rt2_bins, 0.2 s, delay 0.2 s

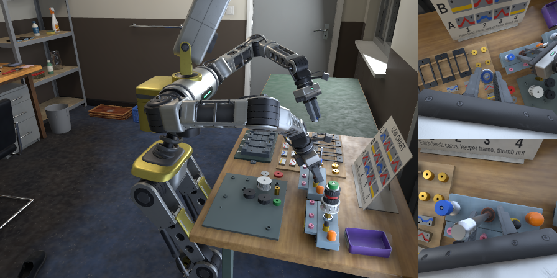R 508 42 70, 43 19 -88, 40 -91 0, 38. L 477 222 225, 42 -22 -88, -47 -88 0, 25. Base. Camera 472 -1044 703, -29 86 -43, 95 32 -2

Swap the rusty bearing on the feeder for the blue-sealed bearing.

0 128 128 130 128 128 128 225 128 128 128 128 128 128 226 128 128 128
